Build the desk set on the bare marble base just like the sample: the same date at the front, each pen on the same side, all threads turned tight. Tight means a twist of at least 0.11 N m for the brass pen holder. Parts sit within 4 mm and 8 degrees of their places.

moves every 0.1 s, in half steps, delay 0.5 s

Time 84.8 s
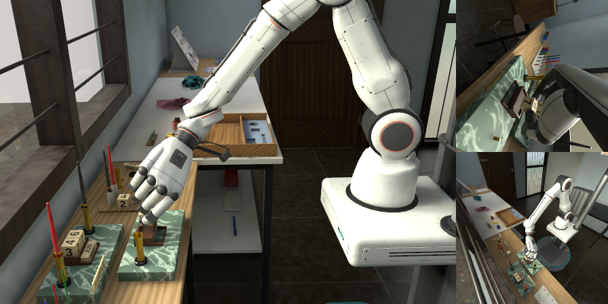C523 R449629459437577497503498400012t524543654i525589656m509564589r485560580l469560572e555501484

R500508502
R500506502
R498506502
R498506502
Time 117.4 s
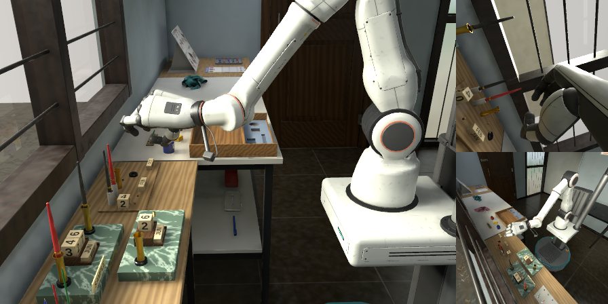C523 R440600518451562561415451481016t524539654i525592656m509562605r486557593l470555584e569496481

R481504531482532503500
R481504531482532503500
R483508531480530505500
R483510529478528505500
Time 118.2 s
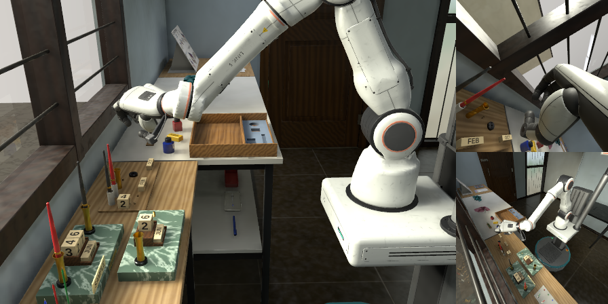C523 R432601533478577559422449538016t525541654i525593656m509562605r486557594l470555585e555501481

R489528528474526505500
R489536528474526503500
R489544528472524503500
R491550526472522503500
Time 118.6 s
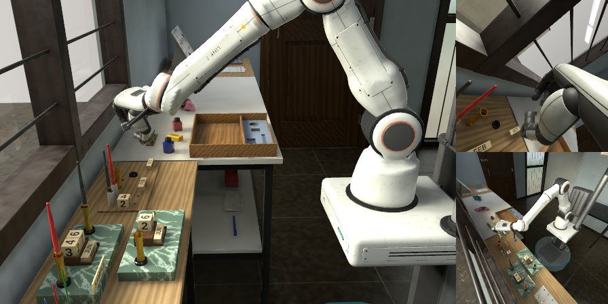C523 R429606539488587549435456562016t525541654i525593656m509562605r486557594l470555585e548505483

R493560524472522501500
R493568520472522499500
R495568514476518499500
R498558510484512499500
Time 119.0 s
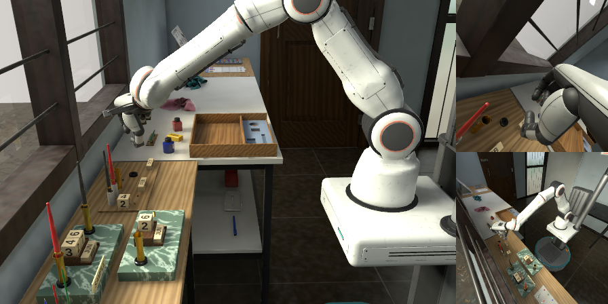C523 R426613545494595532450469581016t525541654i525593656m509562605r486557594l470555585e540511486

R500544504492506500500
R502530502496502498500
R502516500
R502508500
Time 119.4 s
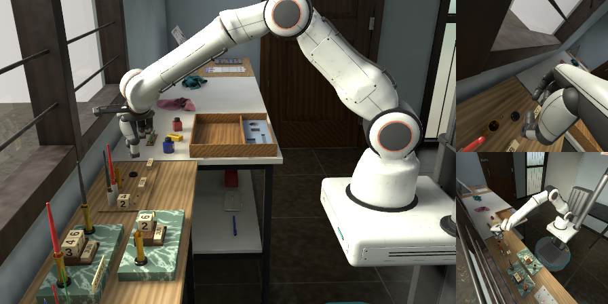C523 R424627549498599511466489593016t525541654i525593656m509562605r486557594l470555585e532519492

R500502500
hold
R502498500
hold
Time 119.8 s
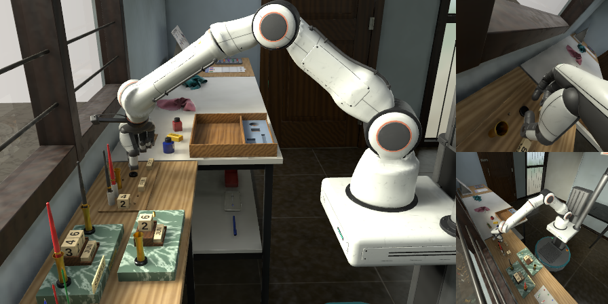C523 R424637549500600503471497596016t525541654i525593656m509562605r486557594l470555585e527525495

hold
R502504498
R504512498500502500500
R504518498
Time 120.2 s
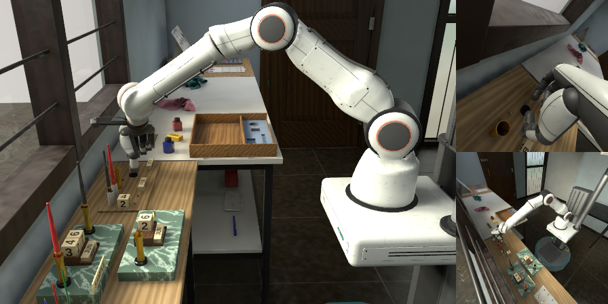C523 R424639550500600503471497596016t525541654i525593656m509562605r486557594l470555585e527526495

R504518500500502500500
R504516500
R502512500
R502506500
R502504500
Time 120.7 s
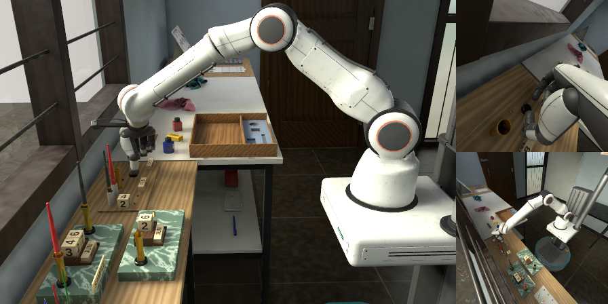C523 R424641549500600503472497596016t525541654i525593656m509562605r486557594l470555585e526526495

hold
hold
Rt500502500i500498500
Rt500505500i500496500
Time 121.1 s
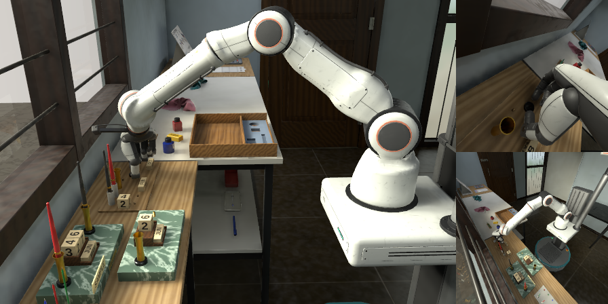C523 R424644550500600503472497596016t525541654i525593656m509562605r486557594l470555585e525528495

Ri500496500
Ri501495500
Rt500502500i501495500
Rt500502500i501495500
Rt500499499i500499499
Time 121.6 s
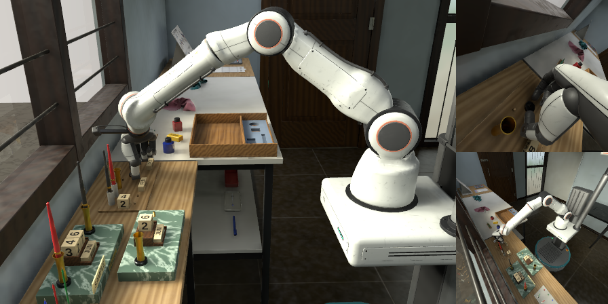C523 R424645550500600503473497596015t525541654i525592656m509562605r486557594l470555585e525528495

Rt500502498i500497498m500500498r500500498l501500498
Rt500505497i500495497m500499495r500500496l501501496
Rt501507497i501494497r500500496
Rt501508497i501493497m500500495r500500496l501501496
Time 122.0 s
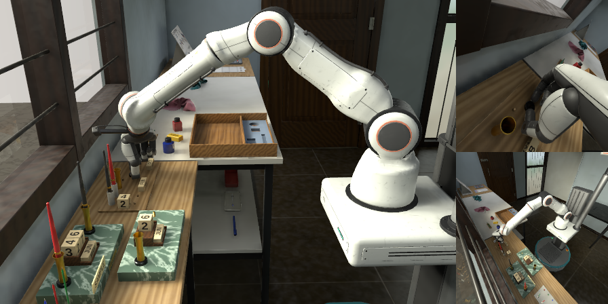C523 R424645550500600503473497596008t525545655i525587657m509562605r486557594l470555585e525528495

Rm500500495r500500496l501501497
Rm500500496r500500496l501501497
Rm500500496r500501496l500501497
Rm500500496r499501496l500500497
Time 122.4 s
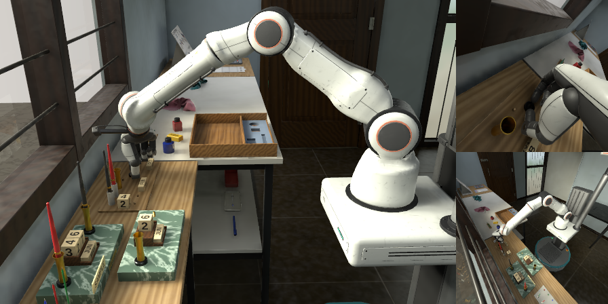C523 R424645550500600503473497596008t525545654i525586656m509562603r486557591l470556582e525528495

Rm500500496r499501496l500501497
Rm500501497r499501497l500501497
hold
R500494498m500502498r500502498l500501498
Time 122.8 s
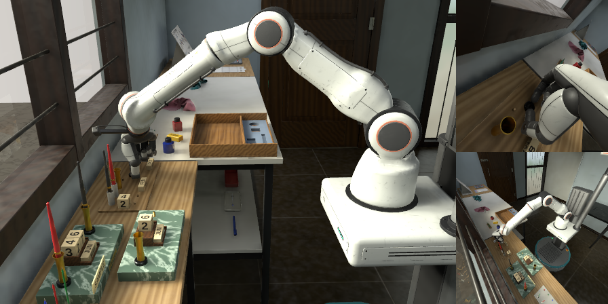C523 R424645550500600503473497596008t525545654i525586656m509561596r486557586l470557578e525528495

R502488498
R502474496500498500500
R504464492500496500500
R511460474500492500500
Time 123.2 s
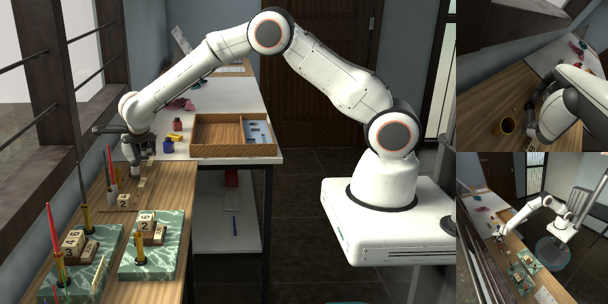C523 R424645550500600503473497596008t525545654i525586656m509562591r486558581l469559574e525528495

R522462453500488500500
R529462429500484500500
R536466415500482500500
R540470404500480500500
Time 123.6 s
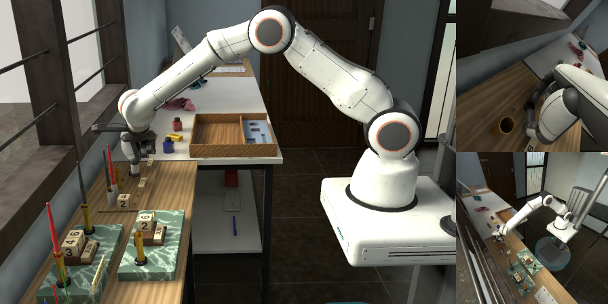C523 R424642549500600503472497596009t525545654i525586656m509564590r486560580l469560572e526527495

R542476400498480498500
R544482398498480498500
R542488400498482498500
R542492398498482498500
